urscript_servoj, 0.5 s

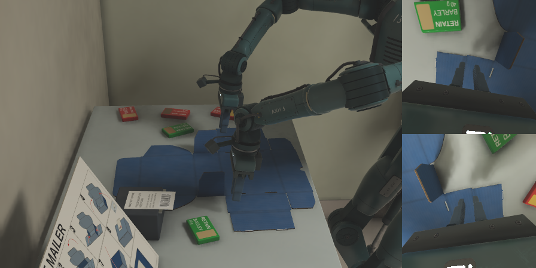R joints 94 23 -121 80 92 -58 55, 547 -141 54, 14 -3 -99, 4 -100 3, 20. L joints 96 37 -123 85 90 -56 49, 538 233 55, 15 1 -99, 1 -100 0, 21. Torso joints 414. Base. Camera 650 1466 850, -2 -89 -45, -100 3 -1
servoj([1.6436, 0.4039, -2.1177, 1.3904, 1.5974, -1.0200, 0.9560]) # right
rq_move(210) # right
servoj([1.6705, 0.6502, -2.1477, 1.4911, 1.5762, -0.9698, 0.8625]) # left
rq_move(207) # left
set_torso([0.414])
set_base([0.000, 0.000, 0.0000])

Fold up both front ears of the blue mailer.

servoj([1.6634, 0.5803, -2.1810, 1.8072, 1.4540, -1.0429, 1.2117]) # right
servoj([1.6511, 0.8744, -2.1698, 1.8770, 1.3888, -1.0440, 1.0665]) # left
